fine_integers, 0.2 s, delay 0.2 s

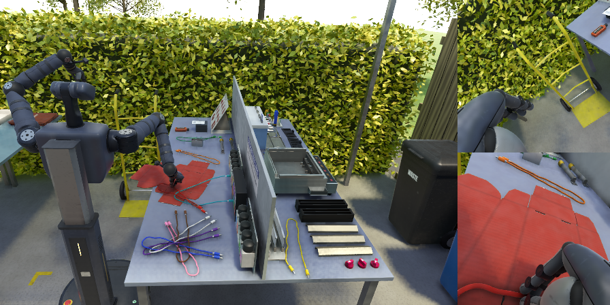R 311 -408 31, 13 22 -97, 87 -50 0, 0, tips 15 36 126, 24 50 126, 6 52 127, -10 43 56, -22 42 51. L 530 142 589, 0 0 -100, -100 0 0, 96, tips 15 12 123, 21 -106 124, 4 -106 125, -13 -107 122, -28 -104 102. Base. Camera -1310 -635 1081, 89 -7 -45, -5 -100 4
31087,-40777,3073,-25947,-14999,-3413,29,1499,3558,12605,2380,5009,12561,635,5165,12686,-975,4277,5586,-2191,4182,5084,52986,14243,58917,22208,-22209,-4,9600,1506,1200,12308,2108,-10565,12424,400,-10618,12530,-1252,-10690,12154,-2812,-10437,10222,0,0,0

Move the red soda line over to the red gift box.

31067,-40779,1783,-25946,-14995,-3413,1005,1499,3043,12406,2381,6304,12557,649,6358,12557,-975,4077,6186,-2091,3982,5583,52946,14267,58931,22208,-22209,2,9600,1506,1200,12308,2108,-10565,12424,400,-10618,12530,-1252,-10690,12154,-2812,-10437,10222,14,0,-3
